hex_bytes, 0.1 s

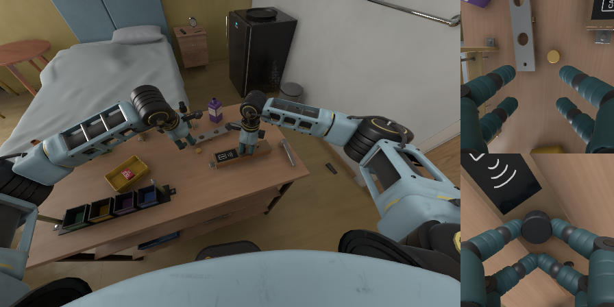R 69 513 375, 0 100 0, 26 0 96, 21, tips 19 -19 130, 19 18 131, -19 6 126, -19 -5 126. L -157 418 373, 7 90 43, 33 38 -86, 41, tips 19 28 131, 19 -28 131, -19 -28 131, -19 28 131. Base. Camera 568, 0 82 57, 100 0 0

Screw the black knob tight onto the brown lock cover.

8047CA8007FF7FEACBF18800800800800800800800800800800800800800800800800800800A1A800800800800800800800800800800800800800800800
